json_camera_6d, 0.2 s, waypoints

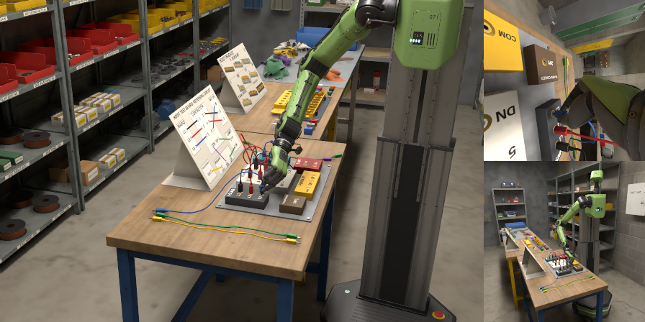R 73 87 1850, -64 76 16, 24 38 -89, 0, tips 14 36 124, 16 57 126, 6 45 63, -10 43 56. Base. Camera 1676, 1 -92 -40
{"arm": {"position": [0.073, 0.087, 1.850], "rotation": [0.734, 0.531, 0.422, 0.236, 0.383, -0.893], "gripper": 0.000, "thumb": [0.014, 0.036, 0.124], "index": [0.016, 0.057, 0.126], "middle": [0.006, 0.045, 0.063], "ring": [-0.010, 0.043, 0.056]}, "base": [0.000, 0.000, 0.000]}

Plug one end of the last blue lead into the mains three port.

{"arm": {"position": [0.072, 0.090, 1.855], "rotation": [0.738, 0.527, 0.422, 0.229, 0.392, -0.891], "gripper": 0.000, "thumb": [0.020, 0.068, 0.109], "index": [0.023, 0.024, 0.109], "middle": [0.006, 0.045, 0.063], "ring": [-0.010, 0.043, 0.056]}, "base": [0.000, 0.000, 0.000]}
